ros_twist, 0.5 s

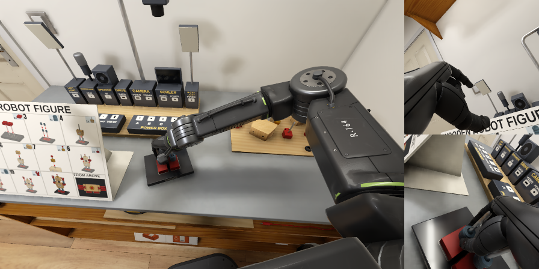R 461 56 882, -11 16 -98, 81 59 1, 7, tips 13 26 105, 13 54 105, 6 37 57, -8 34 51, -17 33 47. L 460 362 1176, 78 -19 -60, -62 -13 -77, 36, tips 13 -6 104, 13 -73 105, 5 -37 62, -8 -34 55, -18 -33 50. Base. Head -12 48. Camera 130 -15 1354, 65 -14 -74, -21 -98 0

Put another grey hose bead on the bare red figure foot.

right_twist: {linear: {x: 0.000, y: 0.000, z: 0.000}, angular: {x: 0.00, y: 0.00, z: 0.00}}
right_gripper: {position: 0.010}
right_thumb: {thumb_x: 0.000, thumb_y: -0.016, thumb_z: 0.003}
right_index: {index_x: -0.002, index_y: 0.020, index_z: 0.004}
right_middle: {middle_x: 0.000, middle_y: 0.000, middle_z: 0.000}
right_ring: {ring_x: 0.000, ring_y: 0.000, ring_z: 0.000}
right_little: {little_x: 0.000, little_y: 0.000, little_z: 0.000}
left_twist: {linear: {x: 0.000, y: 0.000, z: 0.000}, angular: {x: 0.00, y: 0.00, z: 0.00}}
left_gripper: {position: 0.037}
left_thumb: {thumb_x: 0.000, thumb_y: 0.000, thumb_z: 0.000}
left_index: {index_x: 0.000, index_y: 0.000, index_z: 0.000}
left_middle: {middle_x: 0.000, middle_y: 0.000, middle_z: 0.000}
left_ring: {ring_x: 0.000, ring_y: 0.000, ring_z: 0.000}
left_little: {little_x: 0.000, little_y: 0.000, little_z: 0.000}
cmd_vel: {linear: {x: 0.000, y: 0.000}, angular: {z: 0.000}}
head: {pan: 0.00, tilt: 0.00}
